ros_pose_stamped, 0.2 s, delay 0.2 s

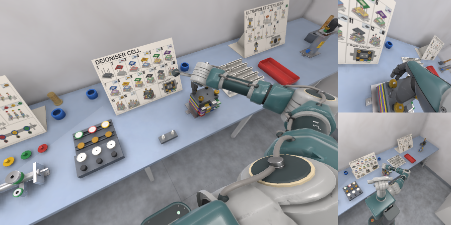R 545 -396 134, 1 0 -100, 77 -63 1, 33, tips 14 23 124, 26 69 125, 5 72 126, -10 42 58, -22 40 53. Base. Head -27 55. Camera 117 -38 713, 51 -26 -82, -45 -89 0
pose: {position: {x: 0.5451, y: -0.3958, z: 0.1345}, orientation: {x: 0.903, y: 0.429, z: 0.006, w: 0.004}}
gripper: {position: 0.0326}
thumb: {thumb_x: 0.0136, thumb_y: 0.0233, thumb_z: 0.1240}
index: {index_x: 0.0257, index_y: 0.0694, index_z: 0.1252}
middle: {middle_x: 0.0050, middle_y: 0.0724, middle_z: 0.1256}
ring: {ring_x: -0.0101, ring_y: 0.0417, ring_z: 0.0581}
little: {little_x: -0.0218, little_y: 0.0404, little_z: 0.0526}
base: {forward: 0.0000, left: 0.0000, turn_left: 0.000}
head: {pan: -0.468, tilt: 0.961}

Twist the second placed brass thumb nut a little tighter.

pose: {position: {x: 0.5449, y: -0.3947, z: 0.1615}, orientation: {x: 0.903, y: 0.430, z: 0.007, w: 0.004}}
gripper: {position: 0.0351}
thumb: {thumb_x: 0.0141, thumb_y: 0.0211, thumb_z: 0.1239}
index: {index_x: 0.0239, index_y: 0.0722, index_z: 0.1252}
middle: {middle_x: 0.0058, middle_y: 0.0716, middle_z: 0.1256}
ring: {ring_x: -0.0101, ring_y: 0.0410, ring_z: 0.0640}
little: {little_x: -0.0217, little_y: 0.0397, little_z: 0.0581}
base: {forward: 0.0000, left: 0.0001, turn_left: 0.000}
